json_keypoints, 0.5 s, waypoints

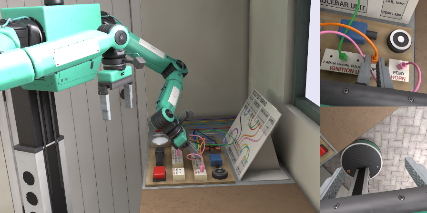R 456 -245 375, 0 0 -100, 1 -100 0, 110. L 533 187 70, 58 29 -76, 43 -90 -1, 11. Base. Camera 1026 -1109 671, -43 86 -27, 90 43 -5
{"right": {"points": [456.9, -244.5, 495.3, 455.7, -179.5, 375.3, 456.9, -309.5, 375.3]}, "left": {"points": [463.3, 152.1, 160.9, 540.0, 172.7, 69.6, 526.8, 200.5, 69.9]}, "base": [0.0, 0.0, 0.000]}

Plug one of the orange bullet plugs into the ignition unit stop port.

{"right": {"points": [456.9, -244.6, 495.3, 455.7, -179.6, 375.3, 456.9, -309.6, 375.3]}, "left": {"points": [463.0, 153.4, 160.1, 537.2, 178.9, 68.9, 528.7, 197.0, 69.1]}}
